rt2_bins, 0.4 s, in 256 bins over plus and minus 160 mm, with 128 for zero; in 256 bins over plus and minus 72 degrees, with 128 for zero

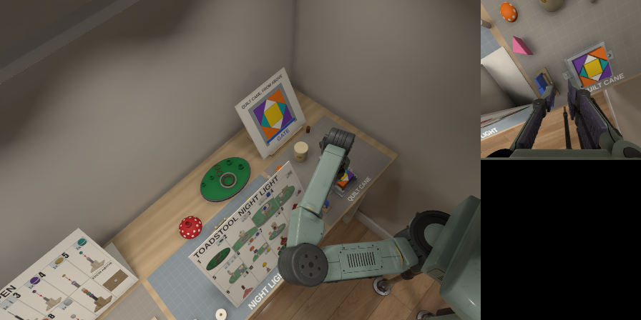R 550 -85 119, 0 -1 -100, -55 -84 1, 24. Base. Camera 392 419 1119, 40 -33 -86, -76 -63 -11

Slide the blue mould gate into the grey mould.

0 128 156 126 128 129 167 203 128 128 128
